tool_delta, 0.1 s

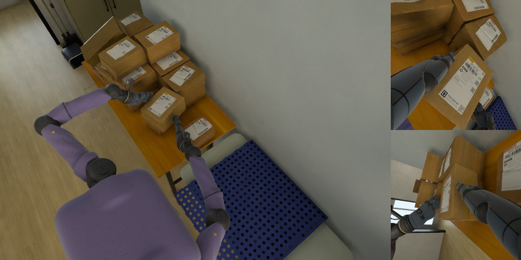R -180 997 615, -92 -15 36, 25 48 84, 26, tips 52 88 63, 26 129 85, 7 129 85. L -237 980 725, 87 39 -31, 8 -72 -69, 26, tips 52 -88 63, 26 -129 84, 7 -129 84. Camera 1198, -3 86 51, 100 4 0

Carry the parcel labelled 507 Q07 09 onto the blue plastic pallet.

R500501501500500500499t500500500m500500500 L500507512500500500499t500500500i500500500m500500500
